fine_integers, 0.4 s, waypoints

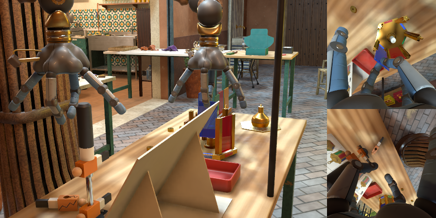R 416 -427 238, 0 0 -100, -25 97 0, 35, tips 0 -27 179, 146 0 157, 0 27 179, -146 0 158. L 644 -6 199, 0 -4 -100, -12 99 -3, 0, tips 0 9 178, 123 0 174, 0 -8 178, -116 0 177. Base. Camera 1033 -1124 474, -43 87 -24, 90 44 -2
41641,-42730,23819,-3993,31150,-19,3453,0,-2706,17872,14587,2,15746,24,2707,17903,-14578,2,15757,64395,-633,19926,1890,-31311,552,0,0,881,17776,12290,3,17442,-16,-798,17831,-11554,0,17741,0,0,0

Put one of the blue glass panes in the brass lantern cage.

41607,-42739,23797,-3991,31149,-14,3443,0,-2664,17877,14574,2,15761,23,2656,17821,-14623,2,15749,64362,-561,14979,1902,-31356,581,0,0,-1325,16158,12255,4,17462,-13,2547,15182,-11545,0,17748,2,3,-2
